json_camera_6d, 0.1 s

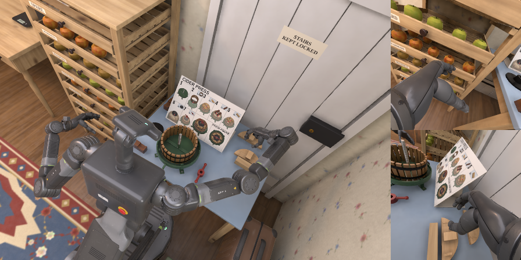R 299 67 1264, -39 60 70, -51 -77 37, 41, tips 15 22 124, 23 78 125, 6 78 125, -10 40 65, -21 39 59. L -589 -36 1378, 74 34 58, 3 84 -54, 96, tips 15 12 123, 21 -106 124, 4 -106 125, -13 -107 122, -28 -104 102. Base. Camera 1225, 13 -54 -83
{"right": {"position": [0.299, 0.067, 1.264], "rotation": [-0.763, 0.215, -0.610, -0.513, -0.774, 0.370], "gripper": 0.041, "thumb": [0.015, 0.022, 0.124], "index": [0.023, 0.078, 0.125], "middle": [0.006, 0.078, 0.125], "ring": [-0.010, 0.040, 0.065], "little": [-0.021, 0.039, 0.059]}, "left": {"position": [-0.589, -0.036, 1.378], "rotation": [0.673, -0.416, -0.611, 0.031, 0.842, -0.539], "gripper": 0.096, "thumb": [0.015, 0.012, 0.123], "index": [0.021, -0.106, 0.124], "middle": [0.004, -0.106, 0.125], "ring": [-0.013, -0.107, 0.122], "little": [-0.028, -0.104, 0.102]}, "base": [0.000, 0.000, 0.000]}

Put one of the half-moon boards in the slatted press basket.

{"right": {"position": [0.316, 0.104, 1.304], "rotation": [-0.653, 0.510, -0.560, -0.720, -0.647, 0.251], "gripper": 0.047, "thumb": [0.015, 0.015, 0.124], "index": [0.023, 0.078, 0.126], "middle": [0.006, 0.078, 0.126], "ring": [-0.010, 0.040, 0.065], "little": [-0.021, 0.039, 0.060]}, "left": {"position": [-0.589, -0.036, 1.377], "rotation": [0.673, -0.416, -0.612, 0.031, 0.842, -0.538], "gripper": 0.096, "thumb": [0.015, 0.012, 0.123], "index": [0.021, -0.106, 0.124], "middle": [0.004, -0.106, 0.125], "ring": [-0.013, -0.107, 0.122], "little": [-0.028, -0.104, 0.102]}, "base": [0.000, 0.000, 0.000]}
